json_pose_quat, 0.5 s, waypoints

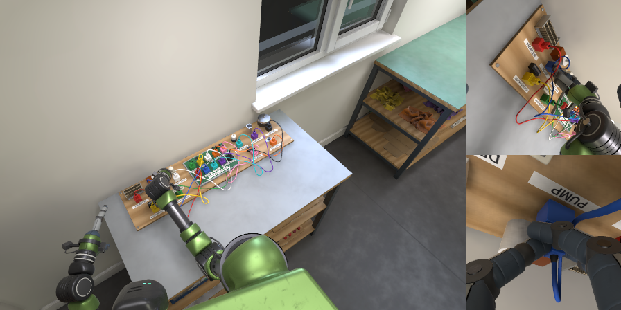R 741 -186 855, 47 15 -87, -54 83 -15, 0, tips 0 0 141, 12 -4 141, -12 19 148. L 563 69 1028, 69 -37 -62, 44 -47 77, 126, tips 0 75 145, 12 -74 147, -12 -74 147. Base. Camera -49 -93 1995, 51 -33 -79, -56 -83 -2
{"right": {"position": [0.741, -0.186, 0.855], "rotation": [0.254, -0.295, 0.921, 0.000], "gripper": 0.000, "thumb": [0.000, 0.000, 0.141], "index": [0.012, -0.004, 0.141], "middle": [-0.012, 0.019, 0.148]}, "left": {"position": [0.563, 0.069, 1.028], "rotation": [0.347, 0.816, 0.383, 0.260], "gripper": 0.126, "thumb": [0.000, 0.075, 0.145], "index": [0.012, -0.074, 0.147], "middle": [-0.012, -0.074, 0.147]}, "base": [0.000, 0.000, 0.000]}

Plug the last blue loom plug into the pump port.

{"right": {"position": [0.740, -0.190, 0.842], "rotation": [0.273, -0.273, 0.919, 0.079], "thumb": [0.000, 0.028, 0.120], "index": [0.012, -0.020, 0.130], "middle": [-0.012, -0.018, 0.128]}, "left": {"position": [0.564, 0.069, 1.028], "rotation": [0.346, 0.816, 0.383, 0.260], "middle": [-0.012, -0.075, 0.147]}}
